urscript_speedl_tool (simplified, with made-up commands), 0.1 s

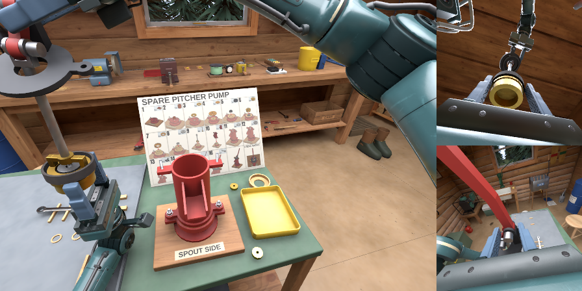R -228 10 278, -89 37 -27, -29 0 96, 37. L -234 234 257, 1 -100 -2, -19 -2 98, 69. Base. Head -11 34. Camera 506, 0 57 82, 100 0 0

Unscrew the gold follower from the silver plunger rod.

right: speedl(in_tool([0.000, 0.000, 0.000, 0.00, 0.00, 0.00]), a=5)
right: rq_move(254)
left: speedl(in_tool([0.000, 0.000, 0.000, 0.00, 0.00, 0.00]), a=5)
left: rq_move(96)
set_base([0.000, 0.000, 0.00])
set_head([0.00, 0.00])
